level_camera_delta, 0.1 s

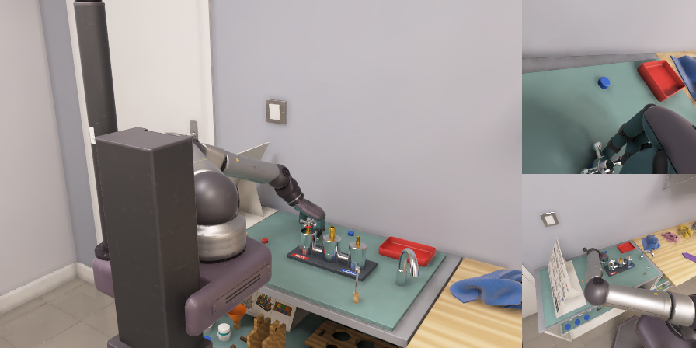R 163 692 1445, 0 100 0, 100 0 -8, 9, tips 15 29 125, 15 63 126, 6 43 74, -10 40 66, -21 39 59. Base. Camera 724, 0 32 95, 100 1 0

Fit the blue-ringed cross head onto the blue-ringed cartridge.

R499502500500500500491t500502499i501494498m500500500r500500500l500500500
